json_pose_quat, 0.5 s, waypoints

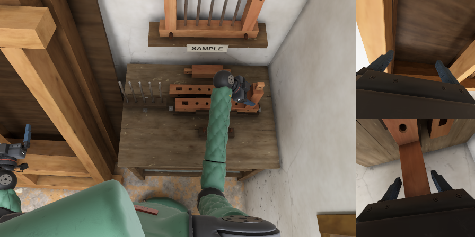R 680 -458 170, 0 -74 -67, 100 0 0, 78. L 453 535 304, 99 11 -7, -11 99 0, 110. Base. Camera 141 -118 1271, 35 0 -94, 2 -100 0
{"right": {"position": [0.680, -0.458, 0.170], "rotation": [0.289, 0.646, 0.646, -0.287], "gripper": 0.078}, "left": {"position": [0.453, 0.535, 0.304], "rotation": [0.680, -0.040, 0.731, 0.040], "gripper": 0.110}, "base": [0.000, 0.000, 0.000]}

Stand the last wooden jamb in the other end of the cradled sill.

{"right": {"position": [0.707, -0.382, 0.181], "rotation": [0.323, 0.614, 0.667, -0.271]}, "left": {"position": [0.452, 0.535, 0.304]}}
